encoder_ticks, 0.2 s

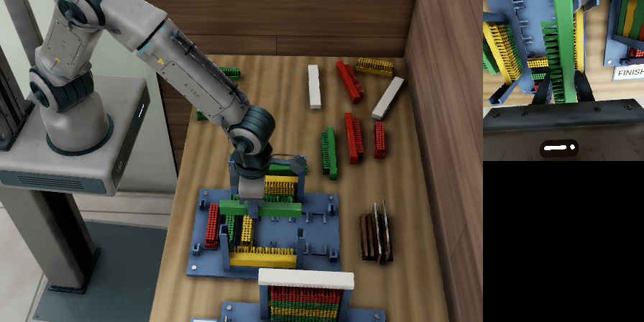R joints 36 31 16 103 -10 48 -19, 521 -200 995, 0 1 -100, 6 -100 -1, 33. Torso joints 565. Base. Camera 636 -889 1928, -13 65 -75, 99 15 -4
2454,2398,2227,3222,1931,2592,1835,33,565,0,0,2048

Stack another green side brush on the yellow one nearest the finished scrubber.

2456,2398,2229,3221,1931,2595,1830,23,565,0,0,2048
